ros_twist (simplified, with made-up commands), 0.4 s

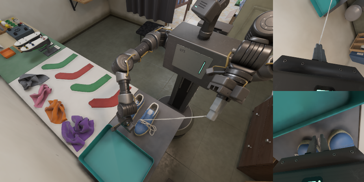R 615 -110 47, 0 0 -100, -6 -100 0, 14. L 496 213 527, 78 6 -63, -48 71 -52, 0. Base. Camera 767 148 920, -41 -39 -83, -65 76 -4

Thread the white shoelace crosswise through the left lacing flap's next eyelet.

right_twist: {linear: {x: 0.000, y: 0.000, z: 0.000}, angular: {x: 0.00, y: 0.00, z: 0.00}}
right_gripper: {position: 0.014}
left_twist: {linear: {x: -0.002, y: 0.053, z: 0.085}, angular: {x: 0.00, y: 0.00, z: 0.00}}
left_gripper: {position: 0.000}
cmd_vel: {linear: {x: 0.000, y: 0.000}, angular: {z: 0.000}}
